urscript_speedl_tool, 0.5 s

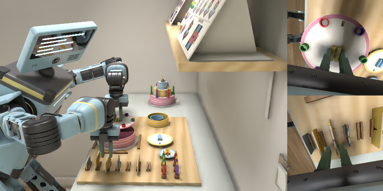R -162 589 1004, 0 100 0, 100 0 -5, 22. L -141 555 1287, 0 100 1, 100 0 -5, 20. Base. Camera 676, -1 32 95, 100 2 0

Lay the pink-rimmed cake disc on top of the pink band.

speedl(in_tool([0.000, 0.000, 0.000, 0.00, 0.00, 0.00]), a=5) # right
rq_move(204) # right
speedl(in_tool([-0.084, 0.003, 0.036, 0.00, 0.00, 0.00]), a=5) # left
rq_move(217) # left
set_base([0.000, 0.000, 0.000])
